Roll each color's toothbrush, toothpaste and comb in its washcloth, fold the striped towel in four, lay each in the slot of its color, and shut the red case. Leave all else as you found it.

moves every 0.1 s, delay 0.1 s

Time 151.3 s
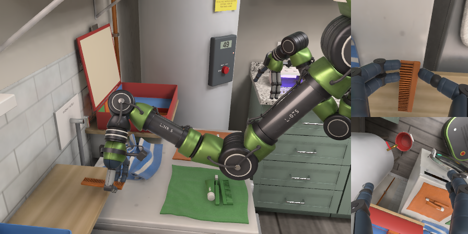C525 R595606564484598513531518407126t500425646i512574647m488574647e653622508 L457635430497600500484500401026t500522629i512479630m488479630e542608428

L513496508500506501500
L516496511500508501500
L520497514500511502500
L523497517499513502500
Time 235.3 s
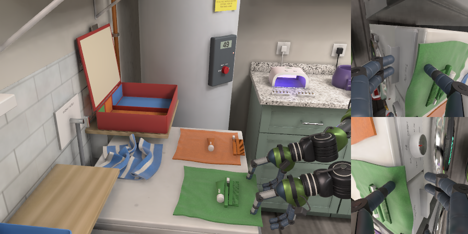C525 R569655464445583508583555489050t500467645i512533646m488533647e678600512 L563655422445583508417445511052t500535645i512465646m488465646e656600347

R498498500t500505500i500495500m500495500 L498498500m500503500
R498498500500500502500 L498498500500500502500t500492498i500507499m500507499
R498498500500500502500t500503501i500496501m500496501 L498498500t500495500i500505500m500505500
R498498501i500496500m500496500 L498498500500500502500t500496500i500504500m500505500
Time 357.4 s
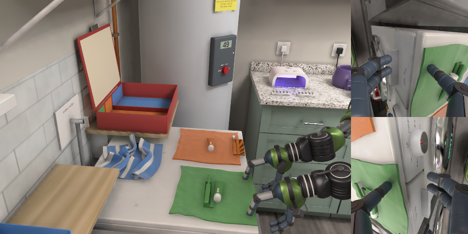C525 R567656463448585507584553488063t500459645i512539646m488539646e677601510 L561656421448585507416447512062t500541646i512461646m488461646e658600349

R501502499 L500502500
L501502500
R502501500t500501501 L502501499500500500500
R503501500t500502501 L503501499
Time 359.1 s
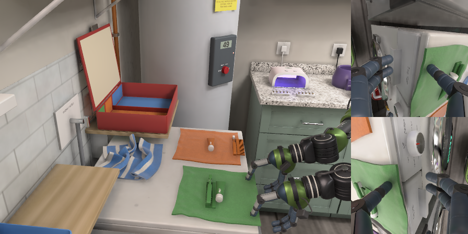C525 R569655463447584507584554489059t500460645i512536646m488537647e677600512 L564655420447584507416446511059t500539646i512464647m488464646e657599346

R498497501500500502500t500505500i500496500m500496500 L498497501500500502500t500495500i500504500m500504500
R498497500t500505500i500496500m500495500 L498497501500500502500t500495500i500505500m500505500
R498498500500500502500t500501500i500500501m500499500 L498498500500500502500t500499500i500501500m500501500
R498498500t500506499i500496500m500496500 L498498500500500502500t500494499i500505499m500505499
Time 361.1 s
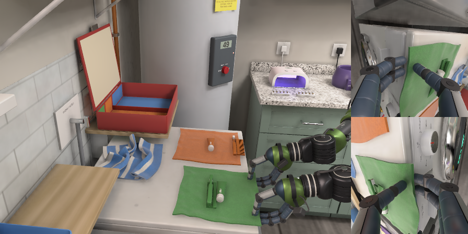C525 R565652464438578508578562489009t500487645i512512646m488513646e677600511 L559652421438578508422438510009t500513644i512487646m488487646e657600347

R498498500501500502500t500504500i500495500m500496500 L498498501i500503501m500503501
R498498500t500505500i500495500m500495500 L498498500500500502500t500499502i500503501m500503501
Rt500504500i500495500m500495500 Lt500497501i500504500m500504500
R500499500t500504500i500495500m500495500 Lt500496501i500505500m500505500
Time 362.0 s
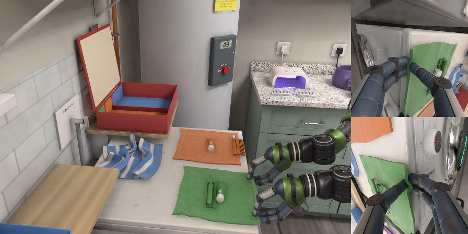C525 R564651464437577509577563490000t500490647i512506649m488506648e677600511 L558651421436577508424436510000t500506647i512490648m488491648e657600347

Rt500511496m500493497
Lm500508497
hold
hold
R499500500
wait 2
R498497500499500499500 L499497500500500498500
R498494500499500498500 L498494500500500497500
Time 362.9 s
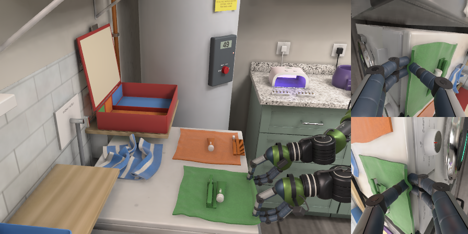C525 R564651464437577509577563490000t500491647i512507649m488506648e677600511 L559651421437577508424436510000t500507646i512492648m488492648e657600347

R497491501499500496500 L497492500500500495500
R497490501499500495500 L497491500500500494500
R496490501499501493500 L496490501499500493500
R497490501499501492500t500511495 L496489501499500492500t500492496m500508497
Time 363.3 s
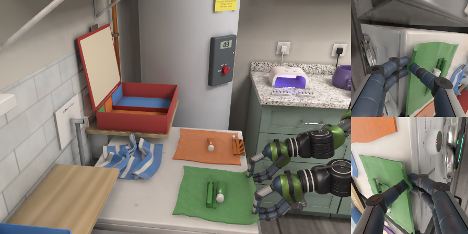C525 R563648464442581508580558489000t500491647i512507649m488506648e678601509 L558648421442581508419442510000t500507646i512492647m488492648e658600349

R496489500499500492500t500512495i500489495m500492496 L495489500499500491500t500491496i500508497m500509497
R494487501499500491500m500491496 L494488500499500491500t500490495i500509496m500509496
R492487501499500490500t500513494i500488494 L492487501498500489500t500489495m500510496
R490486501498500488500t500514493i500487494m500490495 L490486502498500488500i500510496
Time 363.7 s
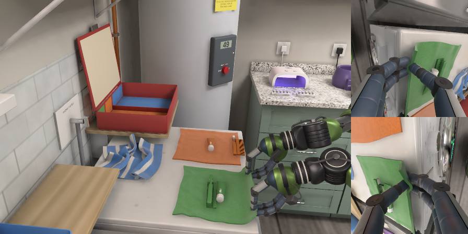C525 R561644464451587507586549488000t500492647i512507649m488506648e676602505 L556644421452587507413451511000t500507646i512492647m488493647e658602354

R488486501498500487500t500515493m500489495 L488486502498501487500t500488494m500511495
R487487502498500486500t500515493i500486494 L487487501498501487500t500487494i500511495
R487488502498500486500t500516492i500485493m500488494 L487488501498500486500m500512495
R488489502498499486500t500517492m500487494 L487489502498500486500t500486493i500512495
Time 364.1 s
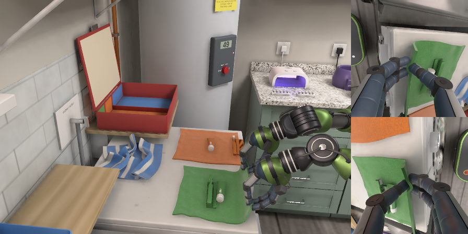C525 R557640465466594504593534486000t500492646i512507648m488506648e669605498 L551640422467594505407466513000t500506646i512493647m488493647e653605363

R488490502498499486500i500484493 L488490502498500486500t500485492i500513494m500513494
R488491502499499487500t500518491i500483492m500486493 L488491502498501487500t500484492m500514494
R488492502499500487500t500519491m500485493 L488492501498500487500i500514493m500515493
R488493502499500487500t500519490i500482491 L488493501498500487500t500484491
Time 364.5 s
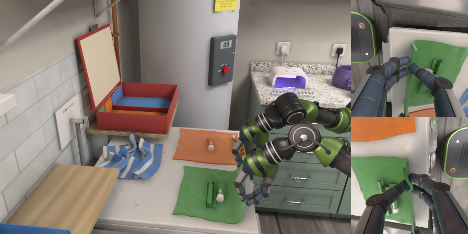C525 R553637465482598502597518487000t500492646i512507649m488506648e659607491 L547637423483598503403482514000t500506645i512493647m488493647e643607372

R488494502498500486500 L487494501498500487500
R487494502498500487500 L487494501498500487500
R487495502498500487500 L487495502498500487500t500484492
R487495502499500487500 L488495502498500487500
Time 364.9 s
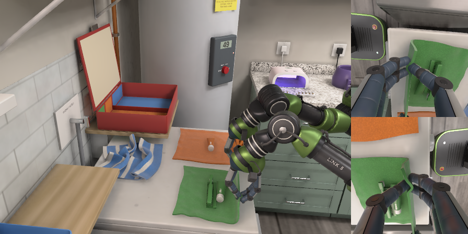C525 R549636466498600500599502487000t500493646i512507648m488506648e646608487 L543636423498600501401498514000t500506645i512493647m488493647e632608379

R488496502499500487500 L488496502498500487500
R488497501498500487500 L488497501498500487500
R488499502498500488500 L487499501498500488500
R487500502498500488500 L487500501498500488500
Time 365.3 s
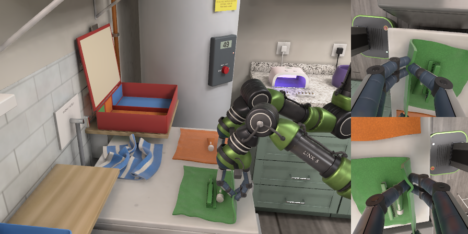C525 R544635466514599498598486487000t500493646i512507649m488507648e633607484 L539635424514599498402514514000t500505645i512493647m488493647e620607385

R487501502499500488500 L487501502499500488500
R487502502499500488500 L487502502499500488500
R488504502499500488500 L487504501498500489500
R488504502499500489500 L488504501498500489500
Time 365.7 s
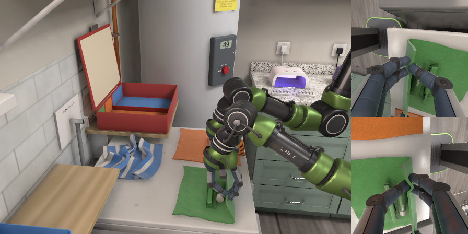C525 R540636467528596496595471487000t500493646i512507649m488507648e622604482 L534636424529596496405529513000t500505645i512493647m488493647e610604390

R488505502498500490500 L489505502498500490500
R489504502498500490500 L489504501499500490500
R490505501499500491500 L490505501499500491500
R491504501499500491500 L491505501499500491500
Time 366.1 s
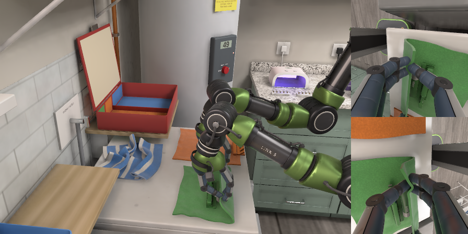C525 R536638468540591494591459488000t500493646i512507649m488507648e612600482 L530638425540591495410541513000t500505645i512493647m488493647e601600393

R492505501499500491500 L492505501499500491500
R492505502499500491500 L492505501499500491500
R492506501499500492500 L492505501499500492500
R492506501499500493500 L492506501499500492500
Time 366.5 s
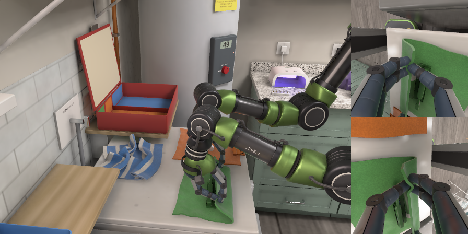C525 R533640468550586493585449489000t500493646i512507649m488507648e605597481 L527640425550586493415551512000t500505645i512493647m488493647e593597395

R493507501499500493500 L493507501499500493500
R494507501499500493500 L494507501499500493500
R495507501499500493500 L495507501499500494500
R496507501499500494500 L496507500499500494500
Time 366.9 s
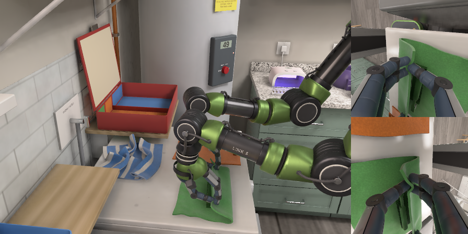C525 R530642468558581492580442489000t500493646i512507649m488507648e598593481 L525642426558581492420559512000t500505645i512493647m488493647e587593397

L497504500
hold
L501499500500500500500
hold
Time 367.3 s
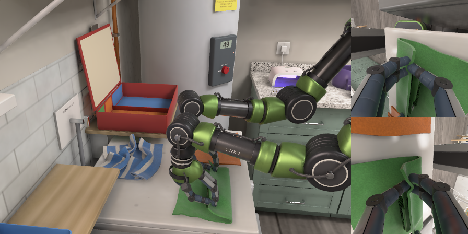C525 R530643468560579492579439490000t500493646i512507649m488507648e596591481 L524644426561579492422561511000t500505645i512493647m488493647e585591397

hold
hold
L500500499
hold
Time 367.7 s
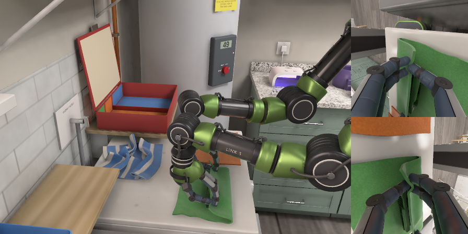C525 R530643468560579492579439490000t500493646i512507649m488507648e596591481 L524644426561579492422561511000t500505645i512493647m488493647e585591397

R502499500
hold
hold
hold
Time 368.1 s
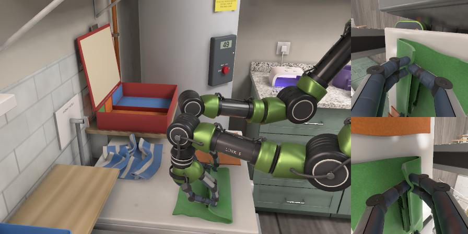C525 R530643468560579492579439490000t500493646i512507649m488507648e596592481 L524644426561579492422561511000t500505645i512493647m488493647e585591397

hold
hold
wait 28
R500499500500500499500 L501499500500500499500
R498501501500500495500 L499501500499500496500
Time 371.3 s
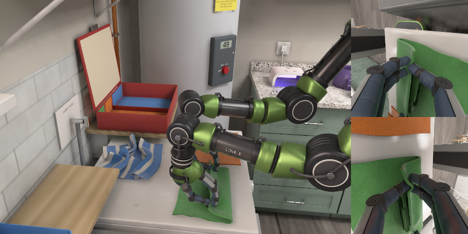C525 R530643468561579492578439490000t500493646i512507649m488507648e596592481 L524644426561579492422562511000t500505645i512493647m488493647e585591397

R496503501499501492500 L497502500498500493500
R495504501499501491500 L495503500498500492500
R495503501499500493500t500518491 L495502501499500493500
R496501501500500496500t500513494i500487494m500489495 L496501501t500490494i500510495m500510495
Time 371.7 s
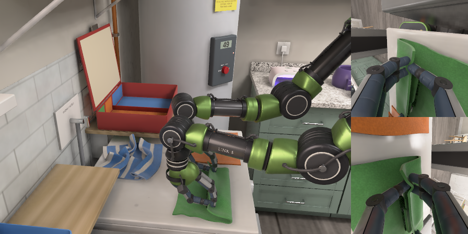C525 R528645469568573490572431490000t500493646i512507649m488507648e589586481 L522645426568573490428568510000t500505645i512493647m488493647e579587399

Rt500504498i500495497m500496497 Lt500499499i500503498m500503498
R500499500t500492500i500507498m500507499 L500499499t500510500i500493499m500493499
R499498500t500497500i500501498m500501499 L500499499t500506501i500497500m500497500
R498498500t500488500i500509498m500509499 L498499500t500513501i500490500m500490500
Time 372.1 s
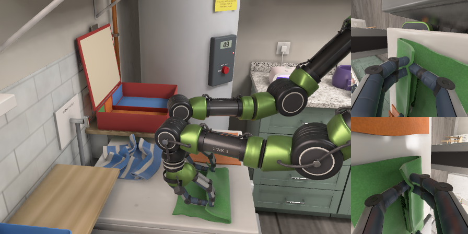C525 R527645469569572490571430490004t500489645i512510647m488510647e587585481 L522645426569572490429569510005t500511645i512489646m488489646e577585399

R496498501t500495500i500504500m500504500 L496498501t500506501i500495500m500495500
R495498501500500501500t500492500i500508500m500508500 L494498501500500501500t500507500i500493500m500493500
R494497501500500502500t500497500i500504500m500504500 L494496501500500502500t500503500
R494495501501500505500t500496500i500505500m500505500 L493494501500500505500t500503500i500496500m500496500
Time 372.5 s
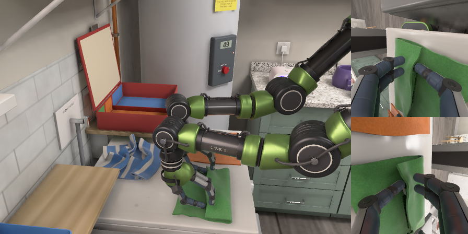C525 R525644469568572490572431490019t500481645i512517646m488517647e586584481 L519644426568573490428569510020t500519645i512482646m488482647e575584400

R493492501501500508500t500497500i500504500m500504500 L493492501501500508500t500502500i500497500m500497500
R492489501502500513500 L492490501502500513500
R491488501502500516500 L491488501502500516500t500501500
R490489501502500518500 L490488501502500518500
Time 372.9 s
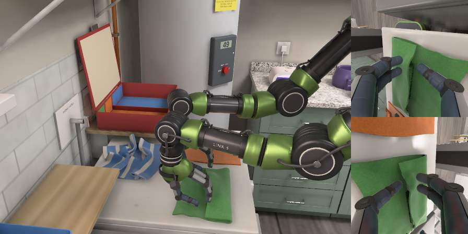C525 R522641470558581492580441488025t500479646i512521646m488521647e590587481 L516642427558581492420558511025t500521646i512479646m488480647e579587399

R490491501502500519500 L490490501503500519500
R491494501503500518500 L491494501503500518500
R491497501503500517500 L491498501502500517500
R492500501502500516500 L492500502502500516500
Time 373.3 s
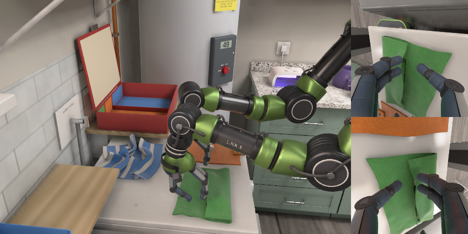C525 R517639470539592495591461487025t500478646i512521646m488521647e597592481 L512639427539592495409539512025t500522646i512479646m488479647e586593397

R492502502502499516500 L492502502502500516500
R492503502502500516500 L492503501502500516500
R492505501503500517500 L493505501502500517500
R492507501502500517500 L493507501502500517500
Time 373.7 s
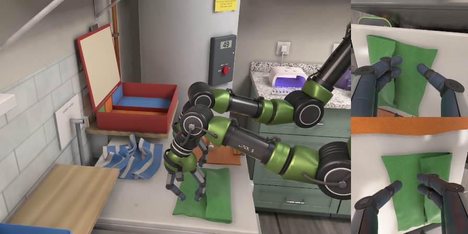C525 R514641471520598497597480486026t500478646i512521646m488521647e604596481 L508641428520598497403520513025t500522646i512479646m488479647e593597395

R494509500502500516500 L493509501503500516500
R496506501501500511500 L495506500502500511500
L498503500
hold
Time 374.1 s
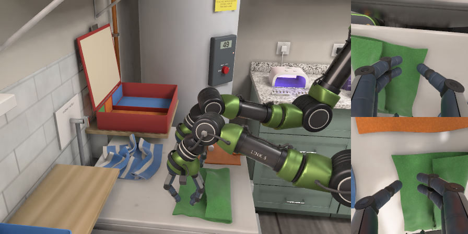C525 R511643471506600499599494486026t500478646i512521646m488521647e610599482 L506643428506600499401506514025t500522646i512479646m488479647e599600393

hold
hold
R503503499501500502500 L501504500500500502500
R504507498501500504500 L500508500500500504500
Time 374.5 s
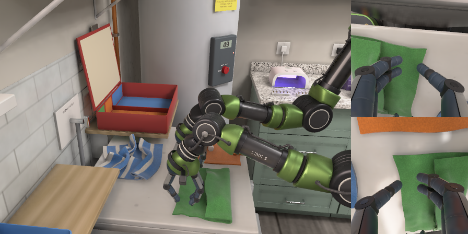C525 R511643471505600499599495486026t500478646i512521646m488521647e611600482 L505644428505600499401505514025t500522646i512479646m488479647e599600393

R505510498501500505500 L500510500500500505500
R504510499501500504500 L500509500501500504500
R502508500 L500508500
R501508500500500501500 L500508500
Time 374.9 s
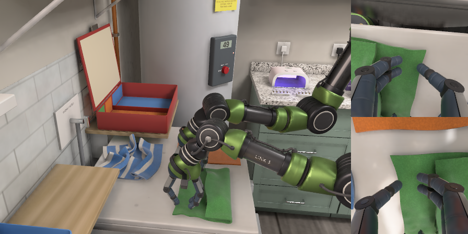C525 R512647471500600501599500486026t500478646i512521646m488521647e614601482 L505647428500600500401500514025t500522646i512479646m488479647e601601392

R501507500 L501506500
R501505500 L501505500
hold
hold
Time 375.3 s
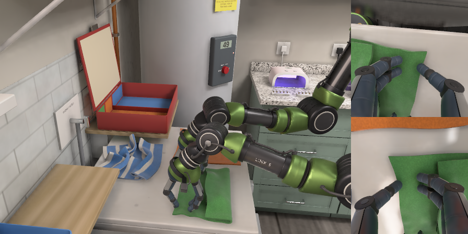C525 R512649471500600500599500486026t500478646i512521646m488521647e615601482 L505649428500600500401500514025t500522646i512479646m488479647e602601392

hold
R501500500 L501500500
R501501500 L501501500
R501502500 L501502500
R501502500 L501502500
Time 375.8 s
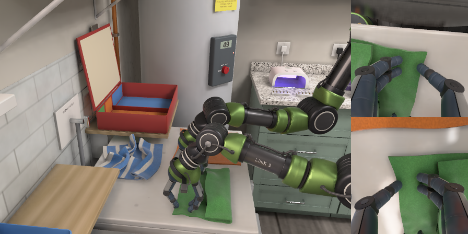C525 R512650471500600500599500486025t500478646i512521646m488521647e615601482 L505650428500600500401500514025t500522646i512479646m488479647e602601392

R501503500
hold
L501502500
R502502500t500504499i500498499m500497499 L502502499t500496499i500502500m500503500
Rt500508498i500495499m500494499 Lt500492498i500505499m500506499
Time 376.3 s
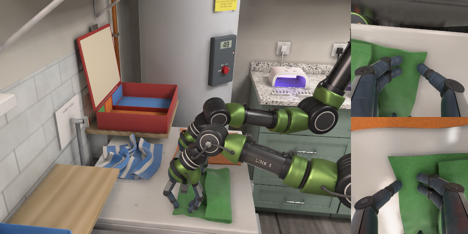C525 R512650471500600500599500486025t500479645i512521646m488521647e615601482 L505650428500600500401500514025t500522645i512479646m488480647e602601392

R503502500t500512495i500491497m500490497 L503502499t500488495i500509497m500509497
R503502499t500514495i500489497m500489497 L503502500t500486494i500511496m500511496
R503501499i500491497m500490497 L503501500t500490496i500509497m500509497
R503500499i500493498 L503500500
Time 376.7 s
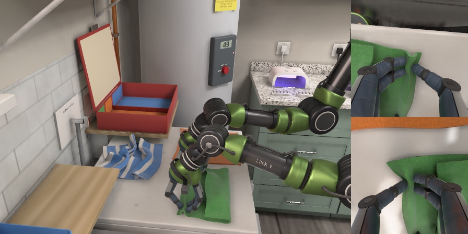C525 R513650471500600500599500486003t500492641i512512644m488511644e615602482 L506650428500600500401500514003t500509641i512488643m488489644e602601392

R504501500t500505499i500494499m500494499 L503500499t500495499i500505499m500505499
L504501499m500505499
R504501500t500506498i500494499m500494498 Lt500494498i500505499m500506498
R504502500t500507498m500493498 L504502499i500505499m500506498
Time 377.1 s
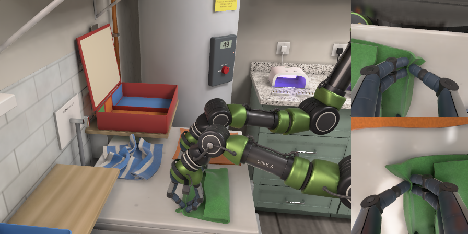C525 R514650470500600500599500486000t500492641i512510644m488509644e616602482 L506651428500600500401500514000t500508641i512490643m488490644e603602392

R504502500i500494498 Lt500493498i500506499
R504502500t500508497i500493498 L503502499
Rm500492498 L503502499m500506498
R504503500m500492497 L504502499t500492497i500506498m500507498
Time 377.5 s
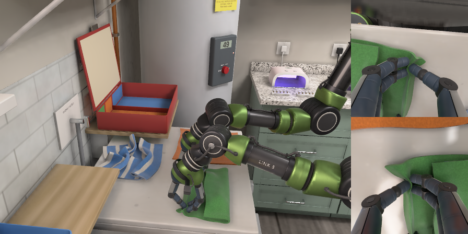C525 R514650470500600500599500486000t500492642i512509644m488509645e617602482 L507651428500600500401500514000t500507642i512491644m488491644e604602391

R504503500t500509496 L504502499
R505502500i500493497 L504503499m500507498
R504502500
L503502499
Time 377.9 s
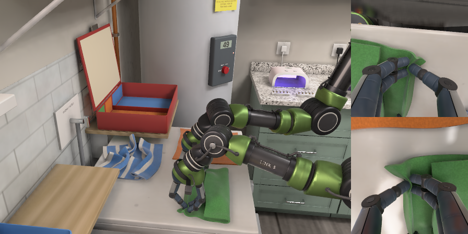C525 R515650470500600500599500486000t500492642i512509645m488509645e618602482 L508651428500600500401500514000t500508642i512491644m488491644e604602391

R502503500 Li500507498
hold
Lt500491496m500507497
R502502500
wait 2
R502500500 L502500499
R502498500 L502498499
R502496501500499500500 L502496499
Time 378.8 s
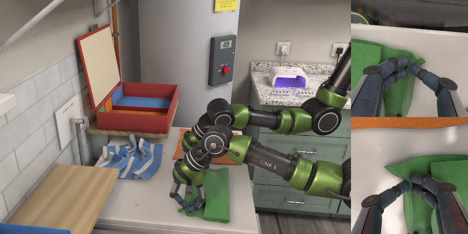C525 R515650470500600500599500486000t500492642i512509645m488509645e618602482 L508650428500600500401500514000t500508642i512492644m488492644e605602391

R502494501 L503493499
R502492501 L503492499m500508497
R503491500 L504491499
R504490500 L504490499500500501500
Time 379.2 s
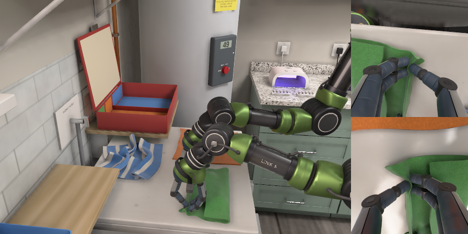C525 R516648470500600500599500487000t500492642i512509645m488509645e618603482 L509648428500600500401500514000t500508642i512492645m488492645e605602391

R505490499501500502500 L505489499500500502500
R506489499501500503500 L507489499500500503500
R508489499501500505500 L508488498500500505500
R510489499500500505500 L509489498501500506500
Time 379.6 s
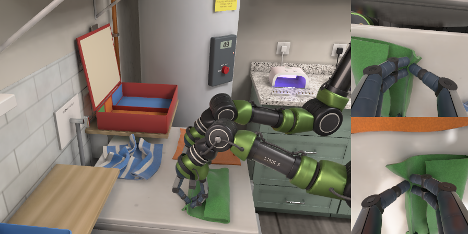C525 R517645470498600501599502487000t500492642i512509645m488509645e621603482 L510645428498600500401498514000t500508642i512492645m488492645e608603390

R511490499501500506500 L510490498501500506500
R511491499501500506500 L510492499501500506500t500490496
R511493499501500507500 L511494499501500507500
R511494499501500507500 L511495498501500507500i500507497
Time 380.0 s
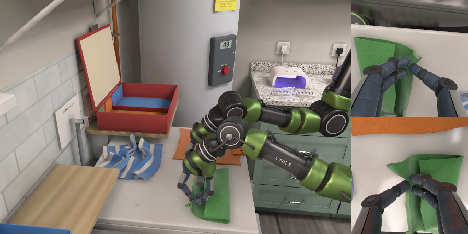C525 R520642470490600502599510487000t500492642i512509645m488509645e627605483 L513641427490599501401490513000t500508643i512492645m488492645e614605388

R512495499501500508500 L512495498501500508500i500508497
R512496498501500508500 L512495498501500508500
R512497499501500508500 L513497498501500508500
R512498499501500508500 L513498498501500507500
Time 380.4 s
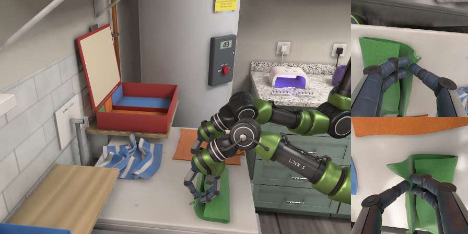C525 R524640469481598503597519487000t500492642i512509644m488509645e635607484 L517640427481598503403481513000t500508643i512492645m488492645e621607385

R512500499501500507500 L512500498501500507500
R512500498501500507500 L512500498501500507500
R512501499501500507500 L511501498501500507500
R512501499501500507500 L512501498501500507500m500509497
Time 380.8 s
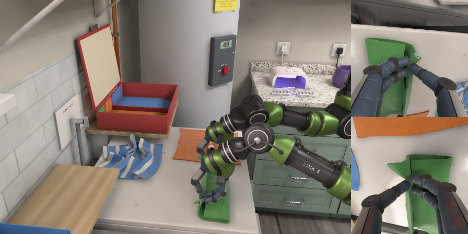C525 R527640469473596504595528488000t500492642i512509644m488509645e643608486 L521640426473596504405472513000t500508643i512492645m488492645e628608381

R512502499501500506500 L511502499501500506500
R508501499 L509501499500500504500t500489495
R505501499500500502500
hold
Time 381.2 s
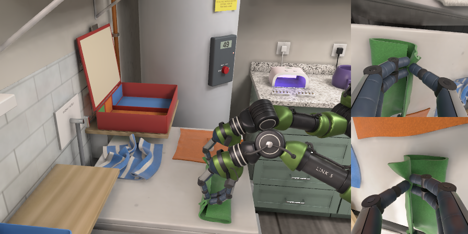C525 R531640468467594505593534488000t500492642i512509644m488509645e648608487 L524640426466594504407466513000t500508643i512492645m488492645e633608379

hold
hold
R503499500 L503499499500500501500
R506499500500500501500 L506499499
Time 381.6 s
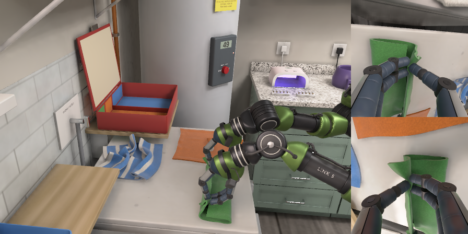C525 R531641468466594505593534488000t500492642i512509644m488509645e648608487 L524640426466594504407466513000t500508643i512492645m488492645e633608379

R508498500 L509499499
R510498499500500502500 L510498498500500502500
R510498499500500502500 L511498498
R510498499500500502500 L510498498501500502500
